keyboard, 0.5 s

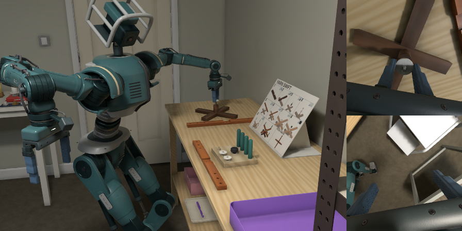R -322 384 794, 0 100 0, -36 0 -93, 110. L 242 559 2039, 4 100 0, -50 2 -87, 33. Base. Camera 659, -1 31 95, 100 3 0

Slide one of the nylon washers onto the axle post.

L> f9 x6
